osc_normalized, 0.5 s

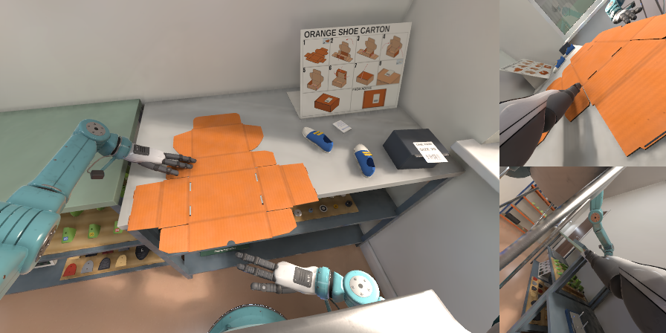R 248 -73 720, 27 50 -82, 39 73 57, 29, tips 55 104 74, 26 142 99, 4 153 102. L 590 199 781, 4 -6 -100, -7 100 -7, 31, tips 56 -104 75, 26 -143 98, 5 -156 99. Base. Head -10 52. Camera 150 -13 1331, 61 -11 -79, -17 -99 0

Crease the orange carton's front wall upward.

[0.223, 0.184, -0.044, 0.015, -0.002, -0.006, 0.41, 0.000, 0.000, 0.000, 0.002, -0.007, 0.000, 0.000, 0.000, 0.000, 0.000, 0.000, 0.000, 0.000, 0.000, 0.000, 0.40, 0.000, 0.000, 0.000, 0.006, -0.004, -0.014, -0.001, 0.011, 0.015, 0.000, 0.000, 0.000, 0.000, 0.000]
